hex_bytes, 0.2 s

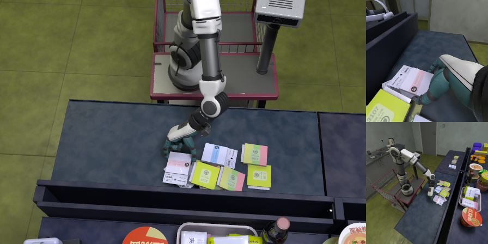R -32 1284 544, 2 88 -48, -97 13 19, 52, tips 15 1 125, 16 92 126, 6 44 75, -10 40 66. Camera 1306, -2 89 46, 100 2 0

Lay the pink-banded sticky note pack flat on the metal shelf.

80182A78F800800800A2C7FF8738047FF78D8058008007EE8008007EE
